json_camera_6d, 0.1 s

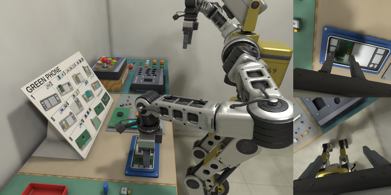R 223 -294 1034, -2 88 47, 37 -43 82, 110. L 1 201 631, -2 88 47, 8 -47 88, 39. Base. Camera 496, 2 -88 -47
{"right": {"position": [0.223, -0.294, 1.034], "rotation": [-0.928, -0.190, 0.321, 0.373, -0.431, 0.822], "gripper": 0.110}, "left": {"position": [0.001, 0.201, 0.631], "rotation": [-0.997, -0.055, 0.057, 0.076, -0.469, 0.880], "gripper": 0.039}, "base": [0.000, 0.000, 0.000]}

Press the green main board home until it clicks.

{"right": {"position": [0.223, -0.294, 1.034], "rotation": [-0.928, -0.190, 0.321, 0.373, -0.431, 0.822], "gripper": 0.110}, "left": {"position": [0.001, 0.198, 0.630], "rotation": [-0.997, -0.055, 0.057, 0.076, -0.470, 0.880], "gripper": 0.048}, "base": [0.000, 0.000, 0.000]}
